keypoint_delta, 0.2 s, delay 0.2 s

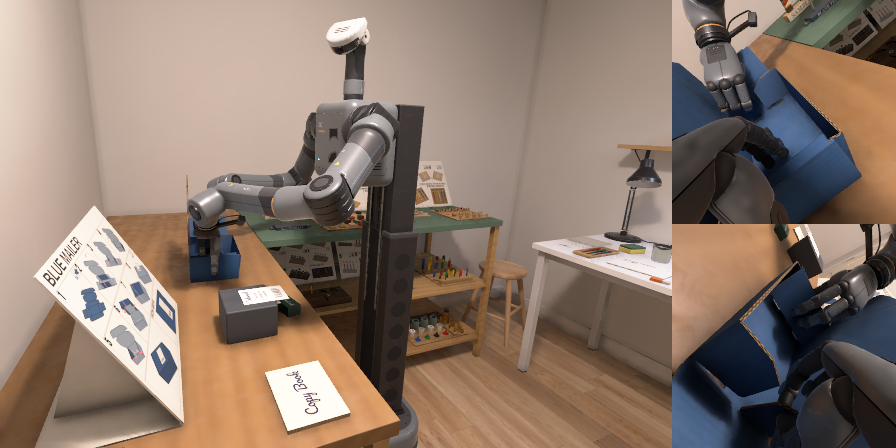R -446 407 1226, -40 90 -15, 29 -3 -96, 0, tips 17 36 108, 24 50 108, 6 45 64, -14 43 56. L -344 401 1033, -1 100 0, 34 0 -94, 84, tips 17 4 124, 28 -97 125, 6 -97 125, -13 -40 65. Base. Camera 452, 1 25 97, 100 -4 0

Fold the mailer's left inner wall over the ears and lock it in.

R499503500500500500500500500t504517491i499485488m500500500r500500500 L500501496499499513510500486t500492500i500507500m500509500r500499503 B500500500
